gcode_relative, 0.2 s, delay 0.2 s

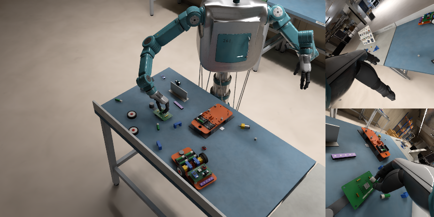R 390 -440 66, 2 2 -100, 51 86 3, 8, tips 15 35 124, 23 59 125, 6 57 126. L 467 279 327, 0 0 -100, -100 0 0, 96, tips 15 12 123, 21 -106 124, 4 -106 125. Base. Camera 1754 -497 1389, -72 3 -69, 5 100 0

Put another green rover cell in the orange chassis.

T1 G91 G1 X6.7 Y27.9 Z2.3 A-0.3 B0.0 C8.8 S0.0
T1 M100 (thumb) -1.9 0.1 0.2
